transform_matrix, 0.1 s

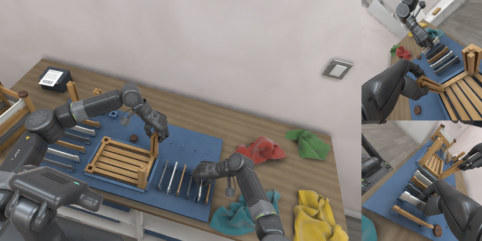R 443 -320 74, 1 0 -100, 1 100 0, 1, tips 15 38 125, 24 53 127, 7 55 126, -10 42 56, -22 42 51. L 537 -92 172, 1 0 -100, 2 100 0, 23, tips 15 -26 124, 24 -64 125, 6 -64 125, -10 -42 56, -22 -42 51. Base. Camera -29 -242 1003, 64 7 -77, 24 -96 11
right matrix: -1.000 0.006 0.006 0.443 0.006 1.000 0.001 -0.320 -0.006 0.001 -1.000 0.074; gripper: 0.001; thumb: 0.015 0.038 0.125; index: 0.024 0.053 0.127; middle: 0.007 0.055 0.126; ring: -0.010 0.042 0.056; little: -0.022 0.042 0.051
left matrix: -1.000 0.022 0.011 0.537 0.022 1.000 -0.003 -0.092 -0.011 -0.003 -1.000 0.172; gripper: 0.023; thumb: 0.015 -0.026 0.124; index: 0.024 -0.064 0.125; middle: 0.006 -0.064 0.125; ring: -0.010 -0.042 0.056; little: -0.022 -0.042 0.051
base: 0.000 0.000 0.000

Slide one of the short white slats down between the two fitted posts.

right matrix: -1.000 0.005 0.005 0.443 0.005 1.000 0.000 -0.319 -0.005 0.000 -1.000 0.084; thumb: 0.016 0.051 0.120; index: 0.022 0.045 0.123; middle: 0.006 0.050 0.123; little: -0.021 0.041 0.052
left matrix: -1.000 0.022 0.011 0.537 0.021 1.000 -0.005 -0.092 -0.011 -0.005 -1.000 0.164; gripper: 0.008; thumb: 0.016 -0.036 0.122; index: 0.023 -0.057 0.124; middle: 0.006 -0.060 0.123
